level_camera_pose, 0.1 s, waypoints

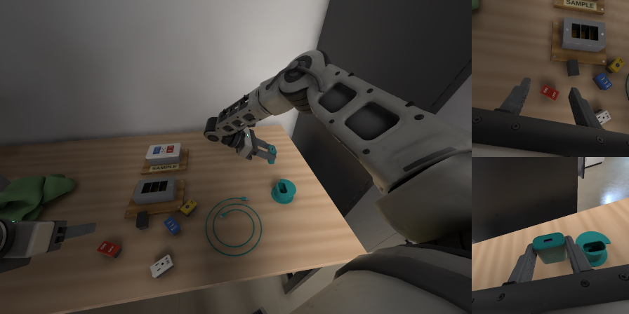R 120 374 442, 88 47 4, 5 0 -100, 46. L -355 354 161, -1 84 53, 100 0 1, 62. Base. Head -25 42. Camera 625, 0 67 74, 100 0 0
R530593360588547504505500400046 L411589290499584553600500501062 B500500500 E500500

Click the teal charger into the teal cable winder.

R530593360588547504505500400036 L411589291499585553600500501062 E501500
